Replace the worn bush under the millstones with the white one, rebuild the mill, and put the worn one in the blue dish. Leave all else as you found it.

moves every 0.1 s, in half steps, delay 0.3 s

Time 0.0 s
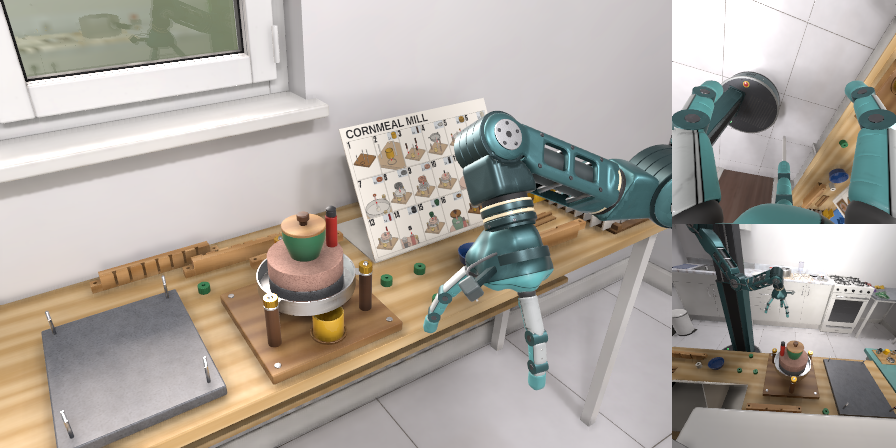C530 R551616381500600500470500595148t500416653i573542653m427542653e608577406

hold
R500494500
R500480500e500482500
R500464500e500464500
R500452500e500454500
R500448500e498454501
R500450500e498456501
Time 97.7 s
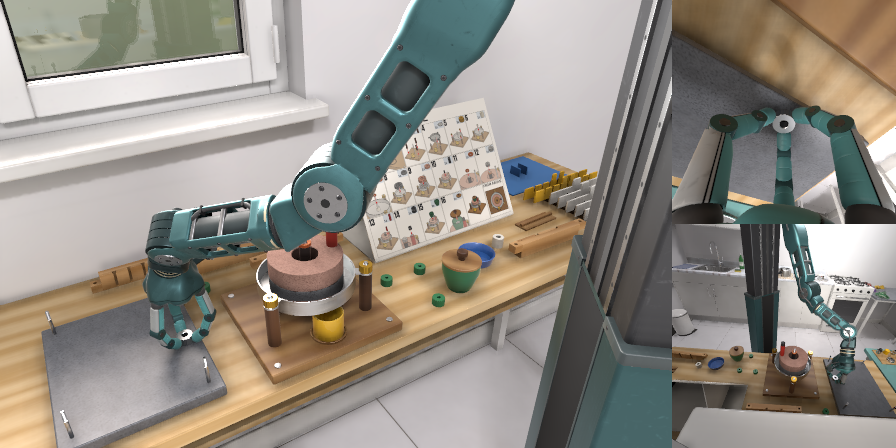C530 R432654424500600500551500414025t500478652i518510653m483510652e499569393

Rt500489500i512507500m489506500
R500496500t500484500i516509500m486508500
R499476503t500482500i517510500m484509500
R501452502500506500500t500482500i516509500m483510500
R508426503500516500500t500482500i515509500m483510500
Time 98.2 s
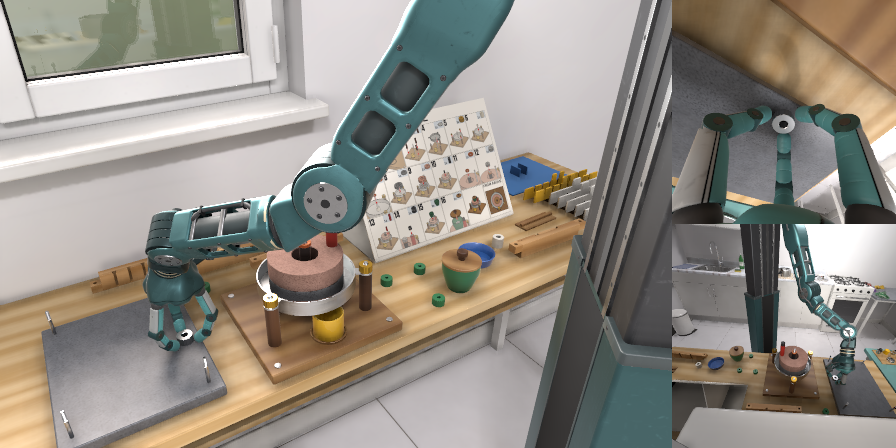C530 R432654424500600500551500414037t500472652i523513652m477513652e499569393

R518412506500526500500t500482500i516509500m483510500
R538416514499530498500t500482500i516509500m483510500
R560428525499532498500t500482500i516509500m484510500
R573436530499532498500t500482500i516509500m484509500
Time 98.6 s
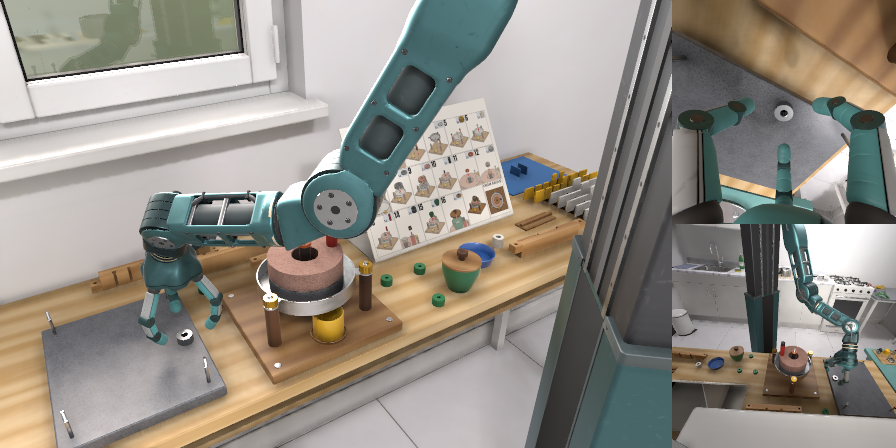C530 R433644425499600500546500411082t500450653i542524653m458524652e503571392

R578438532499530498500t500486500i514508500m486508500
R578440532501530497500t500490500
R578440532501532497500
R578440531499532498500t500499500
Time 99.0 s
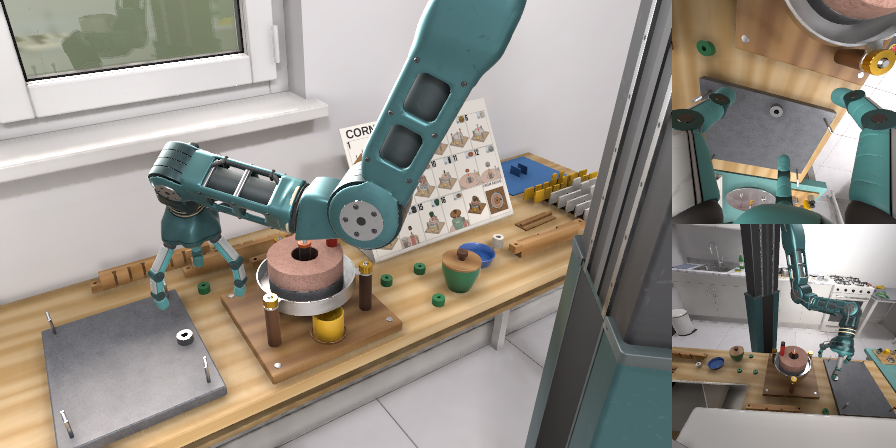C530 R444627429499600500524500403128t500427653i562536653m438536653e511575392

R577440533499530498500
R577440533499530498500
R578440532501530497500
R578444532501532497500
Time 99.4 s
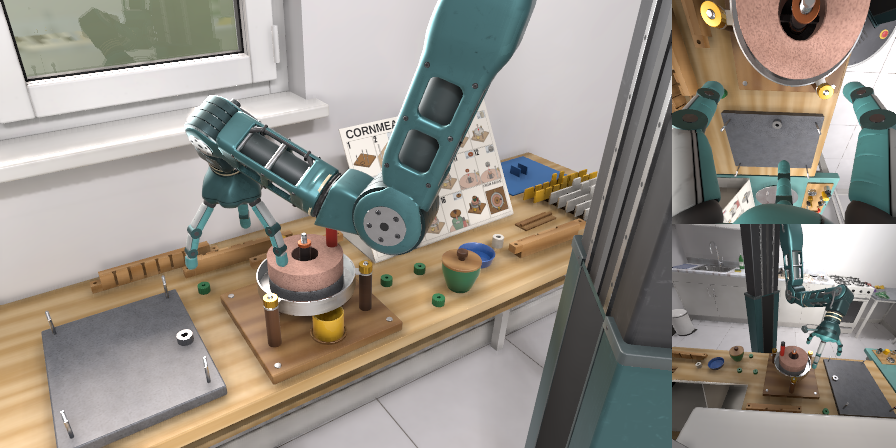C530 R463613437499600500499500400148t500417653i571541653m429541653e520577393

R573454530499532498500
R550482521499526498500
R524510512498518496500
R509516505501510497500
